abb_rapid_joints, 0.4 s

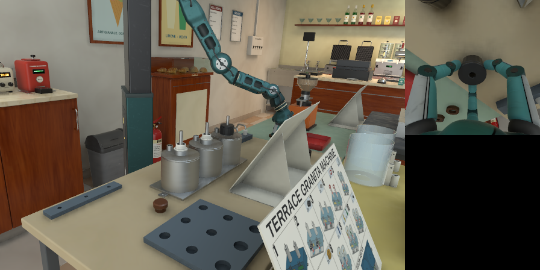R joints 18 25 47 -21 -35 -148, 529 -172 832, 0 0 -100, -80 60 0, 51, tips 0 -34 152, 29 17 152, -30 17 152. Torso joints 839. Base. Camera -272 -1277 1246, 33 90 -29, 94 -33 5
MoveAbsJ [18.4,24.8,46.8,-20.7,-34.8,-148.2], vmax, fine, tool0;
g_MoveTo 51.0;
Set_thumb [0.0,-33.8,152.3];
Set_index [29.0,16.7,152.4];
Set_middle [-29.6,17.1,152.3];
Set_torso [838.9];
Set_base [0.0,0.0,0.0];

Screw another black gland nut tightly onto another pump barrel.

MoveAbsJ [18.7,22.8,54.2,-18.2,-39.6,-151.5], vmax, fine, tool0;
g_MoveTo 35.0;
Set_thumb [0.0,-19.3,147.4];
Set_index [11.2,5.9,145.5];
Set_middle [-12.7,7.2,145.4];
Set_base [0.2,0.0,0.0];
